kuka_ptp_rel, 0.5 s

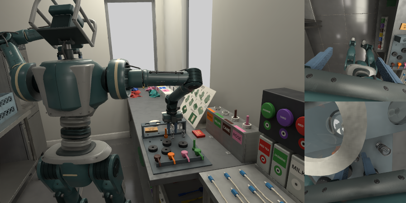R joints 78 85 -113 107 77 -58 12, 328 -441 61, 0 0 -100, 26 -97 0, 32. L joints 142 41 -102 111 134 -98 70, 322 144 487, 0 0 -100, 0 -100 0, 110. Torso joints 474. Base. Camera -817 -430 595, 96 9 -28, 8 -100 -5

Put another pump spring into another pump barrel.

R: PTP_REL {A1 -0.08, A2 -0.13, A3 -0.05, A4 -0.15, A5 0.02, A6 0.11, A7 0.00}
R: GRIP(18.5)
